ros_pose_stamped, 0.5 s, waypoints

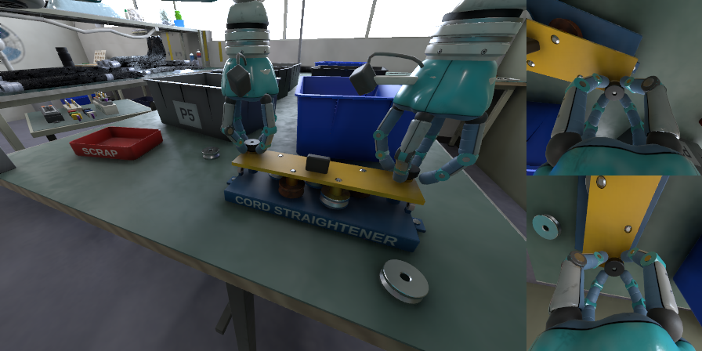R 443 -64 79, 0 1 -100, 88 -48 0, 30, tips 0 -21 123, 22 0 123, 0 22 123, -22 0 123. L 445 166 79, 1 -1 -100, -89 45 -1, 26, tips 0 20 123, 19 0 124, 0 -19 124, -19 0 124. Base. Head 22 32. Camera 161 33 211, 78 31 -54, 37 -93 0
right_pose: {position: {x: 0.4432, y: -0.0637, z: 0.0789}, orientation: {x: -0.859, y: -0.512, z: -0.002, w: 0.002}}
right_gripper: {position: 0.0296}
right_thumb: {thumb_x: 0.0000, thumb_y: -0.0210, thumb_z: 0.1231}
right_index: {index_x: 0.0215, index_y: 0.0000, index_z: 0.1233}
right_middle: {middle_x: 0.0000, middle_y: 0.0220, middle_z: 0.1231}
right_ring: {ring_x: -0.0220, ring_y: 0.0000, ring_z: 0.1231}
left_pose: {position: {x: 0.4448, y: 0.1658, z: 0.0788}, orientation: {x: -0.525, y: 0.851, z: -0.007, w: 0.000}}
left_gripper: {position: 0.0257}
left_thumb: {thumb_x: 0.0000, thumb_y: 0.0201, thumb_z: 0.1230}
left_index: {index_x: 0.0193, index_y: 0.0000, index_z: 0.1237}
left_middle: {middle_x: 0.0000, middle_y: -0.0190, middle_z: 0.1235}
left_ring: {ring_x: -0.0194, ring_y: 0.0000, ring_z: 0.1237}
base: {forward: 0.0000, left: 0.0000, turn_left: 0.000}
head: {pan: 0.378, tilt: 0.566}

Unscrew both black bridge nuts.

right_pose: {position: {x: 0.4433, y: -0.0638, z: 0.0789}, orientation: {x: -0.858, y: -0.514, z: -0.002, w: 0.002}}
right_gripper: {position: 0.0072}
right_thumb: {thumb_x: 0.0000, thumb_y: 0.0030, thumb_z: 0.1097}
right_index: {index_x: -0.0108, index_y: 0.0000, index_z: 0.1023}
right_middle: {middle_x: 0.0000, middle_y: -0.0098, middle_z: 0.1022}
right_ring: {ring_x: 0.0098, ring_y: 0.0000, ring_z: 0.1022}
left_pose: {position: {x: 0.4447, y: 0.1661, z: 0.0788}, orientation: {x: -0.527, y: 0.850, z: -0.007, w: 0.001}}
left_gripper: {position: 0.0050}
left_thumb: {thumb_x: 0.0000, thumb_y: -0.0161, thumb_z: 0.0924}
left_index: {index_x: -0.0268, index_y: 0.0000, index_z: 0.0737}
left_middle: {middle_x: 0.0000, middle_y: 0.0272, middle_z: 0.0745}
left_ring: {ring_x: 0.0268, ring_y: 0.0000, ring_z: 0.0738}
base: {forward: -0.0009, left: 0.0000, turn_left: 0.000}
